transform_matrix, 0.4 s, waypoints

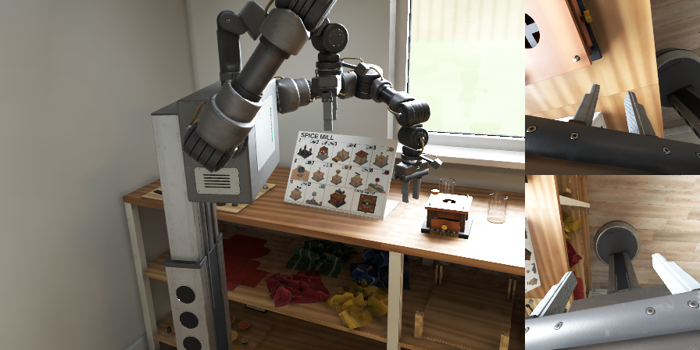R 317 -19 468, 0 0 -100, 0 -100 0, 110. L 543 301 132, 0 0 -100, -70 -71 0, 37. Base. Camera 451 -1261 755, -24 91 -33, 97 23 -6
right matrix: 1.000 -0.001 -0.002 0.317 -0.001 -1.000 0.000 -0.019 -0.002 0.000 -1.000 0.468; gripper: 0.110
left matrix: 0.712 -0.702 0.001 0.543 -0.702 -0.712 0.002 0.301 0.000 -0.002 -1.000 0.132; gripper: 0.037
base: 0.000 0.000 0.000

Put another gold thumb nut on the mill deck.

right matrix: 1.000 -0.001 -0.001 0.316 -0.001 -1.000 0.000 -0.019 -0.001 0.000 -1.000 0.468
left matrix: 0.990 -0.140 -0.005 0.459 -0.140 -0.990 0.000 0.233 -0.005 0.001 -1.000 0.097
